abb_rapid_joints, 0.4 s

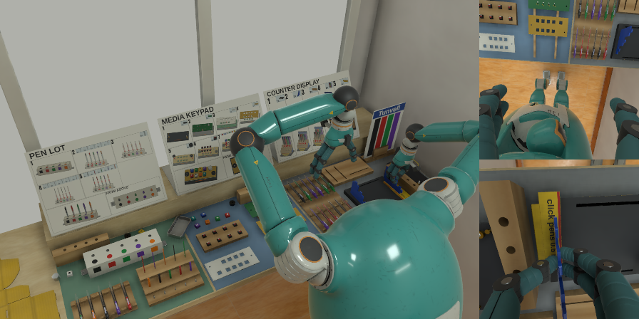R joints 83 99 -97 97 -74 54 100, 414 -499 67, 8 8 -99, 1 100 8, 0, tips 0 -8 144, 12 7 146, -12 7 146. L joints 127 32 -59 99 -61 103 13, 299 -57 392, 0 0 -100, 0 -100 0, 126, tips 0 75 145, 12 -74 147, -12 -74 147. Torso joints 462. Base. Camera -497 682 1259, 69 -36 -63, -46 -89 0
T_ROB_R: MoveAbsJ [83.2,99.4,-96.8,97.2,-74.1,54.2,100.5], vmax, fine, tool0;
T_ROB_R: g_MoveTo 0.0;
T_ROB_R: Set_thumb [0.0,-7.9,144.1];
T_ROB_R: Set_index [11.5,7.0,145.7];
T_ROB_R: Set_middle [-11.5,7.2,146.1];
T_ROB_L: MoveAbsJ [126.6,31.8,-58.7,99.2,-61.3,103.3,12.6], vmax, fine, tool0;
T_ROB_L: g_MoveTo 126.1;
T_ROB_L: Set_thumb [0.0,75.1,145.4];
T_ROB_L: Set_index [11.5,-74.0,146.6];
T_ROB_L: Set_middle [-11.5,-74.0,146.6];
Set_torso [461.7];
Set_base [0.0,0.0,0.0];

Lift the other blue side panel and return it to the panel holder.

T_ROB_R: MoveAbsJ [83.5,99.8,-96.5,97.5,-74.1,54.7,100.5], vmax, fine, tool0;
T_ROB_R: Set_thumb [0.0,11.7,133.0];
T_ROB_R: Set_index [11.5,-8.3,138.6];
T_ROB_R: Set_middle [-11.5,-10.8,137.0];
Set_base [0.0,0.2,0.0];
